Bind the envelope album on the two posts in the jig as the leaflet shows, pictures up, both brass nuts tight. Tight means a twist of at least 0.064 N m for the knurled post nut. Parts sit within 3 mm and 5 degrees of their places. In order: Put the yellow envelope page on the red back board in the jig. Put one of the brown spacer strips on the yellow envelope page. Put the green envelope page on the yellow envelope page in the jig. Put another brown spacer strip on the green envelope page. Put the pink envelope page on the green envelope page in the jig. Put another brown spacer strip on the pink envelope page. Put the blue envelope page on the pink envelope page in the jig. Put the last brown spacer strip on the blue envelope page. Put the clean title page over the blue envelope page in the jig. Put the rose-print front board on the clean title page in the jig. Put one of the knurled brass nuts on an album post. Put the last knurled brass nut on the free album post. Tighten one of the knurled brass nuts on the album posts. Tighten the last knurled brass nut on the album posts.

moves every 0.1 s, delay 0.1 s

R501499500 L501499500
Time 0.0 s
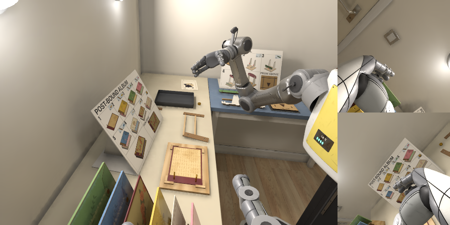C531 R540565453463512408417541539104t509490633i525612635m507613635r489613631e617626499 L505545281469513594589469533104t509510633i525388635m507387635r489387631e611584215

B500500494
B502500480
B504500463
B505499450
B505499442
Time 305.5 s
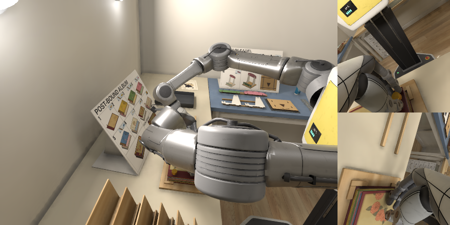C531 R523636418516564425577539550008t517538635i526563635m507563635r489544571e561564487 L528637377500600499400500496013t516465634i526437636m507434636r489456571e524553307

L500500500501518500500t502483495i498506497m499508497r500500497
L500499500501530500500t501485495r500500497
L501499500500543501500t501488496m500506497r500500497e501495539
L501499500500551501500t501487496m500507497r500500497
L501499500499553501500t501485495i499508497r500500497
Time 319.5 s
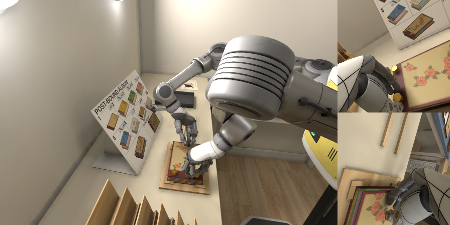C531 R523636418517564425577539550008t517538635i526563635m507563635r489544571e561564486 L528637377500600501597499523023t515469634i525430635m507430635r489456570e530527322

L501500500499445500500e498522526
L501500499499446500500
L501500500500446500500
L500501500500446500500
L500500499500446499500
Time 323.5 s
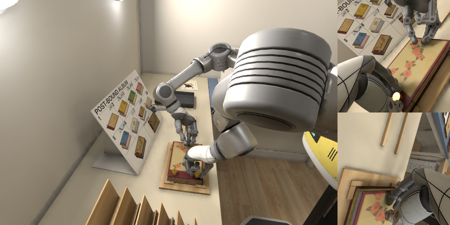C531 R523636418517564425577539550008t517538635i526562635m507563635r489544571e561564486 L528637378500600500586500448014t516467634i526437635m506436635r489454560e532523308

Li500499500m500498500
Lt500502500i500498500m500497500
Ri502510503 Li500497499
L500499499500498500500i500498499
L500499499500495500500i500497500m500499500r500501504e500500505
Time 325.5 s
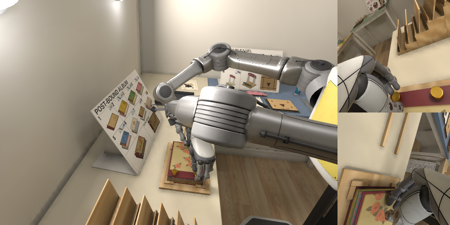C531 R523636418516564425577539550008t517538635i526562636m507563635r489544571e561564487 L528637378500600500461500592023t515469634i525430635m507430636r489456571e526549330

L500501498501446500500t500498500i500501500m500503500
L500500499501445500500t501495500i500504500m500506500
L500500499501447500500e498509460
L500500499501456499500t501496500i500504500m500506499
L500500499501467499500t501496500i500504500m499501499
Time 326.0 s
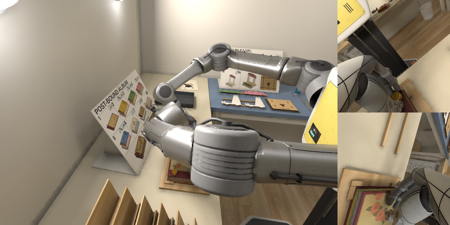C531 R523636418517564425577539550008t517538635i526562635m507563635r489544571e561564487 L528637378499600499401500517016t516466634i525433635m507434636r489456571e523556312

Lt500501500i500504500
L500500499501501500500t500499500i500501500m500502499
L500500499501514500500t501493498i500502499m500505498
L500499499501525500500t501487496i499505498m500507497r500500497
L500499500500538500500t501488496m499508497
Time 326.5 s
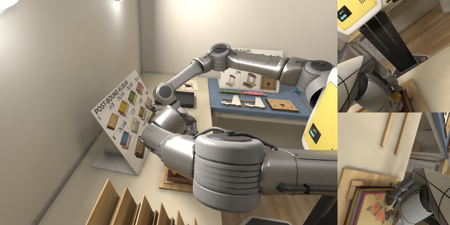C531 R523636418517564425577539550008t517538635i526563635m507563635r489544571e561564487 L528637377500600500401500511012t516464634i526436635m507435635r489456571e524557307

L500499500499548501500t501489497r500500497
L501499500499552501500t501489497i499505498m500508497r500500497
L501499499499553501500t501487496i499506498m500508497r500500497e505484535
L501499499500553501500t501485495m500509496r500500497
L501499499500553501500t501484494r500499497
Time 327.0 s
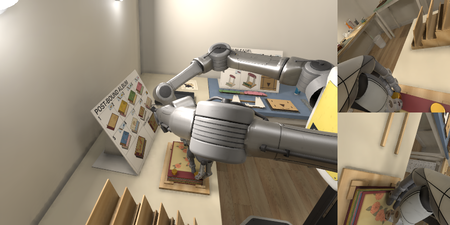C531 R523636418517564425577539550008t517538635i526563635m507563635r489544571e561564487 L528637378500600501440500580011t516464634i525437635m506436635r489456566e525553325

L501499498499553501500t501484495r500499497
L500498498499553501500t501484494r500499497
L500498498499553501500t501483495
L500499498500552501500t501483495r500499498e505476499
L500499498500552500500t501483495
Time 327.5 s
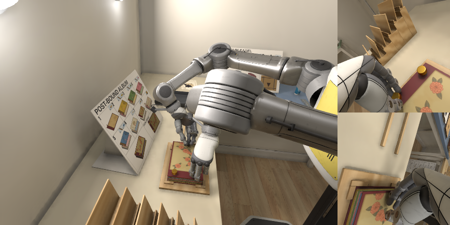C531 R523636418517564425577539550008t517538635i526563635m507563635r489544571e561564487 L528637378500600500546500589010t516464634i525438635m506437635r489455561e527542332

Ri502511503 L500498498500552500500t501482494r500499499
L500498498500552501500t501482494m500507497
L500499498500552501500t501483494
L500498498501553500500t501483494e504480466
L500498498501551500500t501482494
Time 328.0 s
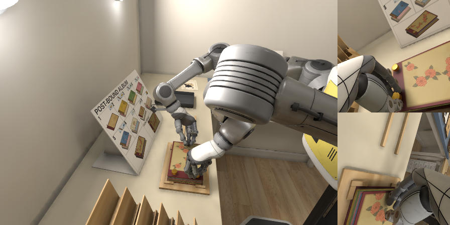C531 R523636418516564425577539550008t517538635i525563636m507563635r489544571e561564486 L528637378500600499598500519010t516465634i525438634m507438635r489454560e529530323

L500498498501542500500t500482494
L499498498501531500500t500487496i499503499m500505498
L499498498501519500500t500496499i500501499m500502499
Ri503511502 L499498498501510500500t500501500i500501500m500499500
L500499499501504499500i500501500
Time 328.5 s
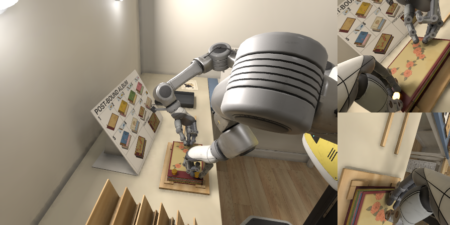C531 R523636418516564425577539550008t517538635i525563636m507563635r489544571e561564487 L528637378499600499586500450012t516465634i526436635m507438635r489454560e531524309

Lt500501500i499500500m500499500
Li500499500m500498500
Lt500502500i500497500m500496500
Ri503510503 Lt499504499i500496499m500496500
L500500499500499500500
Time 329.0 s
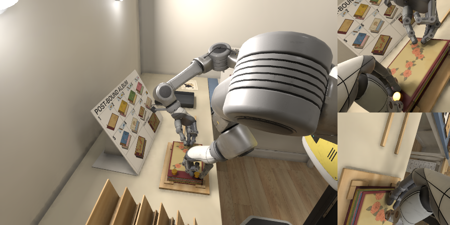C531 R523636418517564425577539550008t517538635i526563635m507563635r489544571e561564487 L528637377500600500585500448016t516467634i526435635m507435635r489454560e531523307

L500500500500497500500t500501500i500498500m500497500r500502504
L501499500500493500500i500498501r500503507
L501499499500486500500r500503507
L501500499500475500500t500499500r500501506e496508519
L501500500500461500500r500500504
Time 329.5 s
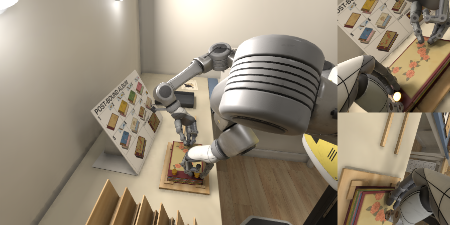C531 R523636418517564425577539550008t517538635i526563636m507563635r489544571e561564487 L528637377500600500593500463023t515470634i525430635m507430635r489457567e531524309

L500500501500451500500r500499503e496516538
L501500501500447500500
L501500500499447500500r500500501
L501500499499447500500
L501500499499448500500
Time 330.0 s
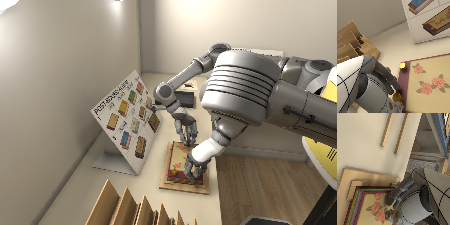C531 R523636418517564425577539550008t517538635i526562636m507563635r489544571e561564487 L528637377500600501585499553023t515469634i525430635m507430635r489457571e529533326

L501500499499447500500
Ri502511502 L500500500500447500500e496523507
L500501500500448500500
L500501499500447499500t500498500i500502500m500502500
L500500499501447499500t501495500i500504500m500504500
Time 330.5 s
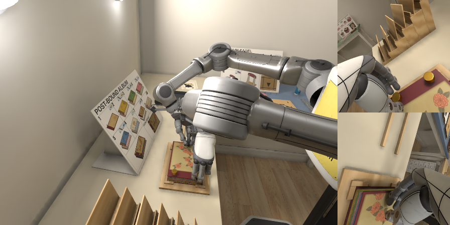C531 R523636418516564425577539550008t517538635i525563635m507563635r489544571e561564487 L528637378499600500511500599023t515469634i525430635m507430635r489457571e527545332

Ri503511502 L500500499501451500500i500504500
L500500498500460500500t501496500i500505500m500504500
L500500498500473500500t500501500i500505500m500504500e498507490
L500500499501490500500i500505500m500504500
L500500499501505500500t500497500i500501500m500501500
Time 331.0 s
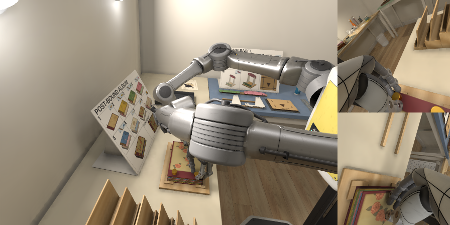C531 R523636418517564425577539550008t517538635i526563635m507563635r489544571e561564487 L528637377500600499435500576014t516467634i526437636m507435635r489457571e524554325

Ri503510503 L500500500501518500500t501487497i499504498m500504498r500500498
L501500500500527500500t502479494i498507497m499508496r500500497
L501500499500533500500t502477491i498510496m499510495r500500497
L501499499500537500500t502478492r500500497
L501499499500538500500t502478492i499510496m500511495r500500497
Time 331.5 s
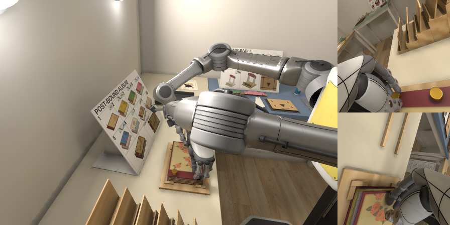C531 R523636418517564425577539550008t517538635i526563635m507563635r489544571e561564487 L528637378500600501474499597009t516463634i525438635m506436635r489457568e525550328

L501499498499538500500t502479492r500500497
Ri503510503 L501499498499538501500t502479492i498509497r500500497
L501499498500537501500t502478492r500499497
Ri502511503 L500498498500533500500t502478492m500509496r500499497
L499498498500528500500t502478492i498511496
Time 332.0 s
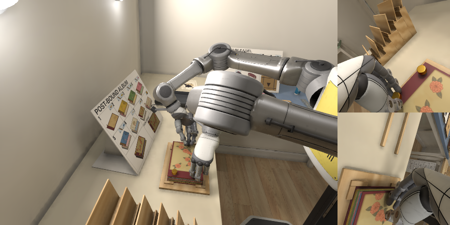C531 R523636418517564425577539550008t517538635i526562635m507563635r489544571e561564487 L528637378500600500543500590010t516464634i526437635m506438634r489456563e527542331

L499499498500523501500t502477491m501508496r500499498
L499499499500517501500t501477492i498513495m501506497
L499499499500508500500t501477492r500499499
Lt501477492r500498499
Lt501477491
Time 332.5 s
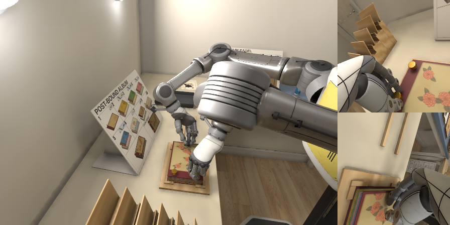C531 R523636418516564425577539550008t517538635i525563636m507563635r489544571e561564487 L529637377500600500568500573009t516464634i527437635m506439634r489454561e528538330

Lt501477491
L498499499500502500500t501477491
Ri503511503 L498499499500508500500t501477491
L498499499501514501500t501477492
L498499499501521501500t501477492e502489494
L498499500500524501500t501477492
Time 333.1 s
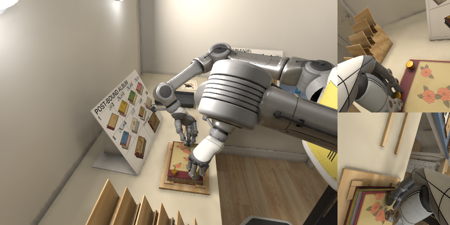C531 R523636418516564425577539550008t517538635i525562636m507563635r489544571e561564487 L529637377501600500574500567009t516464634i527437635m506439634r489453560e528537329

Ri503511502 L499499500500520500500t501477492
L499498500501514500500t501477492m500505498
Lt501477491
Lt502476491m500504498
Lt502477491
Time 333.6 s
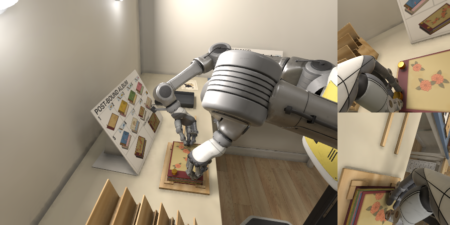C531 R523636418517564425577539550008t517538635i526563636m507563635r489544571e561564487 L529637377500600500592500539009t516464634i527437635m506440634r489453560e529533326

Lt501477491
Lt501486495i498508497m500502499
Lt500498500i500501500m500501500
Lt500501500i500499500m500499500
hold
Ri502511502 L499499500i500499500m500498500
Lt500500499i500499500m500498500
Lt500503500i500496500m500495500
Lt499504500i500494500m501491501r500502504
Ri503510503 Li499495500m501491501r500501505
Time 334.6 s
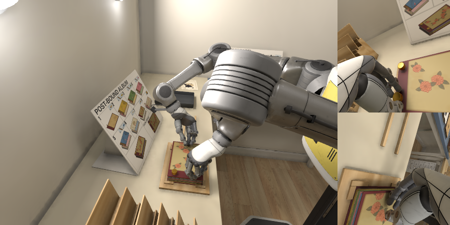C531 R523636418517564425577539550008t517538635i525563635m507563635r489544571e561564487 L528637377500600500592500539016t515468634i527434636m506437634r489453560e529532326

Lt500501500m501495501r500501506
L501496499t500499500r500501506
L501486499r500501505
L500473498t500502500i500497500m500498500r500502504
L500460493t499506500i500494500m500494500
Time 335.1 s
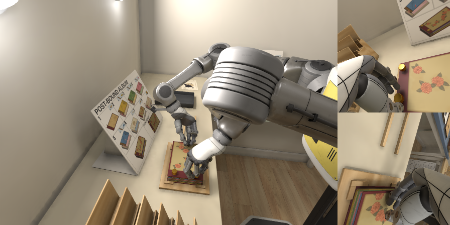C531 R523636418517564425577539550008t517538635i526563635m507563635r489544571e561564487 L528634378500600500592500539025t515470634i526429636m507429635r489455569e529530325

R502499499 L499451488t499509500i500491500m500491500
R502491499 L498449485t498510500i500490500m500490500
R502481503t500498500i502512502m500503500 L499454486
R503472513t499494499i500508499m500506500 L500464489
R505469525t499491500i498502498m500509500 L500477492
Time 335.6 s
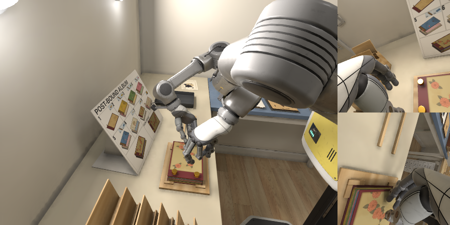C531 R523632418517564425578538550014t516538635i528573638m507563635r489544571e562562488 L527610372500600501592500539047t513481634i526418636m507418635r489457571e536514311

R506473534500500500500t498489500i498502498m500510500 L500490496
R506477539t498489500i499504499m500511500 Le501497500
R506479540t498489500i499508500m500511501
R506482535t499491500i500507500m500509500
R505486524
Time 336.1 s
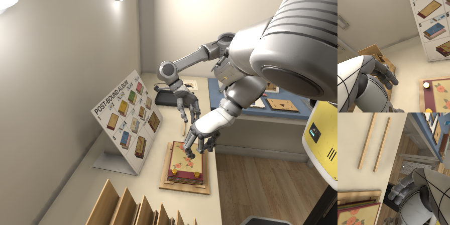C531 R525618437516564425578539550040t514523634i526579636m507579635r489544571e572553498 L527604370500600500592500539049t513482634i526417636m507417635r489457571e539510307

R503491514
R502496505
R501499500
hold
hold
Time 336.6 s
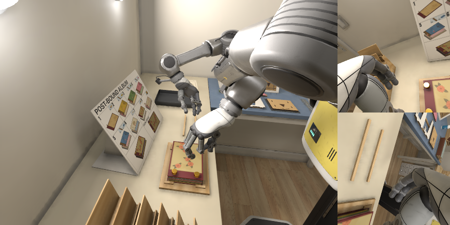C531 R527614445516564425578539550050t513518634i526583636m507584635r489544571e576551501 L527604370500600500592500539049t513482634i526417636m507417635r489457571e539510307

hold
hold
R501499497 L501499498
hold
R501499497
hold
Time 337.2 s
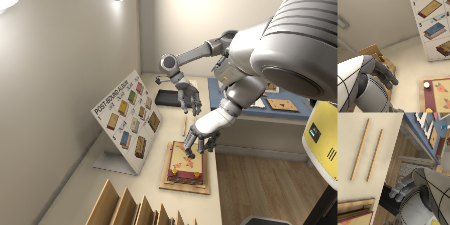C531 R527614444516564425578538550050t513518634i526583636m507584635r489544571e575551500 L527604370500600500592500539049t513482634i526417636m507417635r489457571e539510307

hold
hold
hold
hold
hold
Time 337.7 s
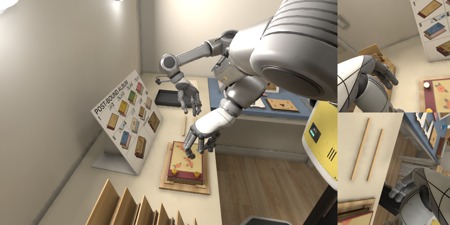C531 R527614444516564425578539550050t513518634i526583636m507584635r489544571e575551500 L527604370500600500592500539049t513482634i526417636m507417635r489457571e539510307

hold
hold
hold
hold
hold
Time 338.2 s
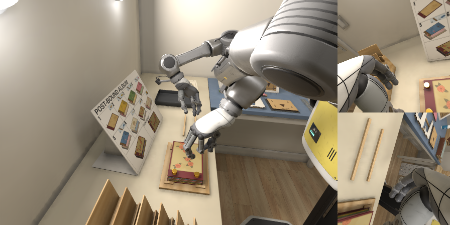C531 R527614444516564425578538550050t513518634i526583636m507584635r489544571e575551500 L527604370500600500592500539049t513482634i526417636m507417635r489457571e539510307

done
